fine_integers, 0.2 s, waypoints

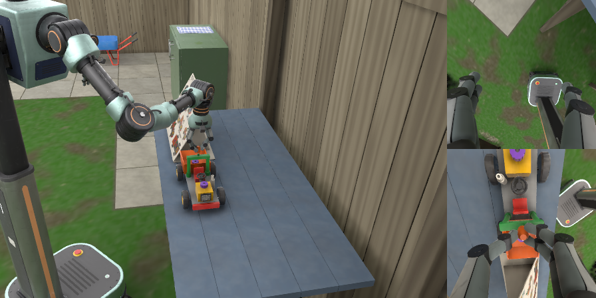R 415 -461 989, -3 3 -100, -78 63 4, 7, tips 0 -13 145, 12 12 146, -12 10 146. L 515 334 990, 0 0 -100, 0 -100 0, 126, tips 0 75 145, 12 -74 147, -12 -74 147. Base. Camera -599 -1352 1778, 69 52 -51, 62 -78 4
41478,-46094,98880,13471,-28234,-580,666,0,-1251,14458,1152,1222,14604,-1151,1028,14649,51452,33432,98993,-31405,18,18,12610,0,7514,14545,1151,-7406,14654,-1152,-7407,14654,0,0,0

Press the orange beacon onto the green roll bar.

41465,-46132,97863,13510,-28338,-667,0,0,286,13759,1151,106,14175,-1152,-258,14126,51458,33447,98983,-31400,17,16,12610,0,7515,14544,1151,-7410,14652,-1152,-7410,14652,13,-2,0
